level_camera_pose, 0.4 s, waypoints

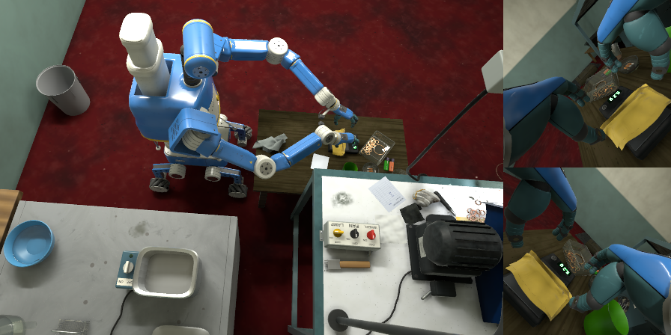R 507 1470 746, 24 97 5, 96 -24 10, 65, tips 15 7 124, 21 86 126, 4 87 125. L 517 1470 866, 23 97 -8, -94 24 25, 66, tips 15 -6 125, 21 -87 126, 4 -87 125. Base. Camera 1981, 2 92 39, 100 -2 0
R627868436524597505596476510065t500500500i500500500m500500500 L629868467523597492406524525066t500500500i500500500m500500500 B500500500

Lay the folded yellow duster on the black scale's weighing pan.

R613855437516599505598484510065t500499500i500501500 L615855468515599493404516525065
